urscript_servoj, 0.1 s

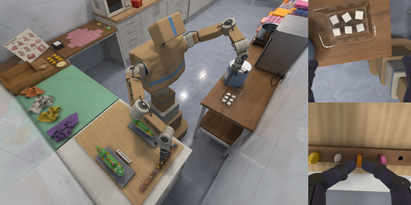R joints 93 35 -124 58 -62 18 19, 470 -423 867, 0 -1 -100, -14 99 -1, 7, tips 0 -13 144, 0 11 144. L joints 123 38 -126 89 -76 25 -134, 431 358 1042, 0 0 -100, 0 -100 0, 126, tips 0 75 146, 0 -74 147. Torso joints 544. Base. Camera 713 -653 1915, -49 37 -79, 67 74 -7
servoj([1.6240, 0.6194, -2.1726, 1.0210, -1.0784, 0.3091, 0.3332]) # right
rq_move(240) # right
set_thumb([0.000, -0.013, 0.144]) # right
set_index([0.000, 0.011, 0.144]) # right
servoj([2.1545, 0.6652, -2.2062, 1.5468, -1.3217, 0.4445, -2.3462]) # left
rq_move(0) # left
set_thumb([0.000, 0.075, 0.146]) # left
set_index([0.000, -0.074, 0.147]) # left
set_torso([0.544])
set_base([0.000, 0.000, 0.0000])

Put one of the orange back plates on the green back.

servoj([1.6113, 0.6159, -2.1714, 1.0121, -1.0686, 0.3066, 0.3328]) # right
rq_move(249) # right
set_index([0.000, 0.010, 0.145]) # right
